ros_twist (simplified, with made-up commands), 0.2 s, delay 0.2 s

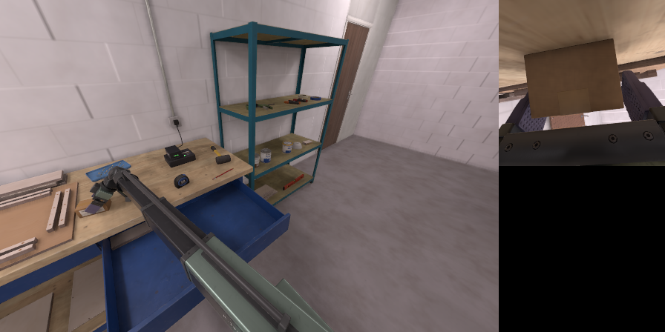R 929 294 941, 19 74 -64, -97 25 0, 94. Base. Camera 24 112 1493, 65 -55 -52, -65 -76 0

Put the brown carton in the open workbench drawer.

twist: {linear: {x: 0.000, y: 0.000, z: 0.000}, angular: {x: 0.00, y: 0.00, z: 0.00}}
gripper: {position: 0.090}
cmd_vel: {linear: {x: 0.000, y: 0.000}, angular: {z: 0.00}}
